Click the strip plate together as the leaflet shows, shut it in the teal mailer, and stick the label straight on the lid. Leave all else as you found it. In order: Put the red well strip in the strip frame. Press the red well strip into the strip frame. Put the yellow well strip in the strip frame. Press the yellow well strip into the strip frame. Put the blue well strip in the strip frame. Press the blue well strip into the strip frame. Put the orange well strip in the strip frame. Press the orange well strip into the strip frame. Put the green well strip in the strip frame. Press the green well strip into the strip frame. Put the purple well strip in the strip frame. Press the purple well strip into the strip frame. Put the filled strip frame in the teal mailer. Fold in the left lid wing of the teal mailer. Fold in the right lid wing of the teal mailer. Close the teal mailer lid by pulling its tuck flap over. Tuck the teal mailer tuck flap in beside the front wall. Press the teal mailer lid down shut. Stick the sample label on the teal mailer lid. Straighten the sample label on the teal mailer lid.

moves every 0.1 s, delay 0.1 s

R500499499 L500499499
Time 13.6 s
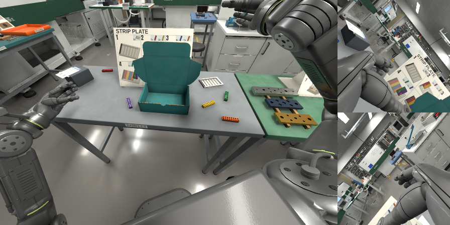C550 R546509363428500569569508572080t513490603i518589604m503590605r489590602l476588586e615554293 L417561331578493562562496422081t513510603i518411604m503411605r489410602l476412586e413617234 E482549

R500498499 L500498499
R500495499e500496501 L500495499e500496500
R500491498e500491500 L500491499e500491500
R499485498e500485500 L500485499e500485500
R499480498e500480500 L500480498e501480500
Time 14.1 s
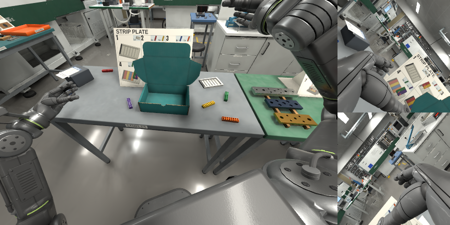C550 R546509363428500569569508572080t513490603i518589604m503590605r489590602l476588586e615554293 L417561331578493562562496422081t513510603i518411604m503411605r489410602l476412586e413617234 E482549

R500474499e499476501 L500474498e500475500
R500469499e498474503 L499469499e499471501
R500464499e496473506 L499465499e498468503
R499464498e496472506 L500465499e498468503
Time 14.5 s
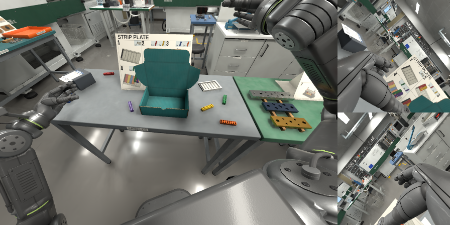C550 R546509363428500569569508572080t513490603i518589604m503590605r489590602l476588586e615554293 L417560331578493562562496422081t513510603i518411604m503411605r489410602l476412586e413617234 E482549

R499465498e497472505 L500465499e498469503
R500469498e499472502 L500469499e500470501
R500468498e499471502 L500468498e500470501
R500470498e500471500 L500470498e501470500
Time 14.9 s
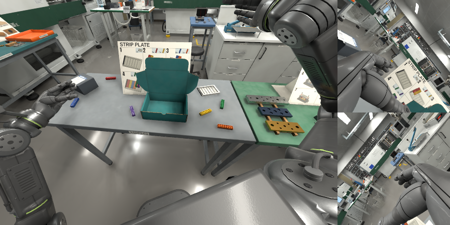C550 R546508363428500569569508572080t513490603i518589604m503590605r489590602l476588586e614554294 L417559331578493562562496422081t513510603i518411604m503411605r489410602l476412586e412617235 E482549

R500469499e500470500 L500470498e500470500
R500471499e500470500 L499471499e500471500
R500470499e499471501 L499470499e500471501
R500470498e499472501 L500470499e500471501
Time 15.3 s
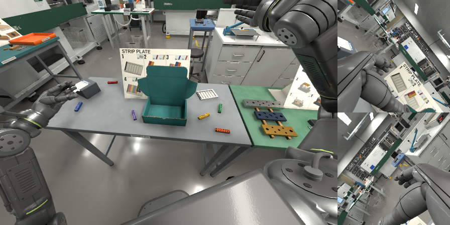C550 R546508363428500569569508572080t513490603i518589604m503590605r489590602l476588586e614554294 L417559331578493562562496422081t513510603i518411604m503411605r489410602l476412586e412617235 E482549

R499470498e500472501 L500471499e500471500
R499469498e499472502 L500470499e500471500
R499470498e500471501 L500470499e500471500
R500471498e500471500 L500471498e500471500
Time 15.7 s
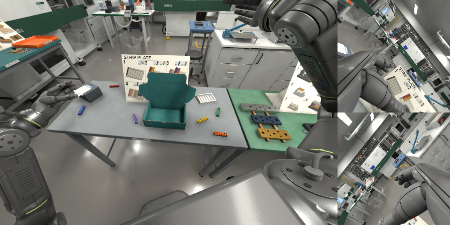C550 R546508363428500569569508572080t513490603i518589604m503590605r489590602l476588586e614554294 L417559331578493562562496422081t513510603i518411604m503411605r489410602l476412586e412617235 E482549

R500472499e500472499 L500472498e500472500
R500472499e500473500 L500473498e500472500
R500471499e499473502 L499471499e500472501
R500471498e500472501 L499471499e500471500
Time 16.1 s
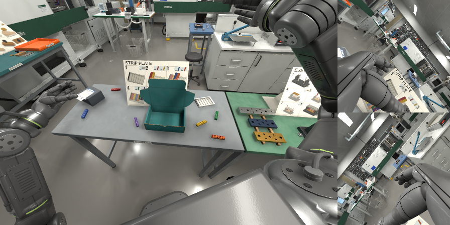C550 R546508363428500569569508572080t513490603i518589604m503590605r489590602l476588586e614554294 L417559331578493562562496422081t513510603i518411604m503411605r489410602l476412586e412617235 E482549

R500471498e500471500 L499471499e500471500
R500471498e500471500 L500471499e500471500
R500471498e500471500 L500471498e500471500
R500470498e499472501 L500470498e500471501
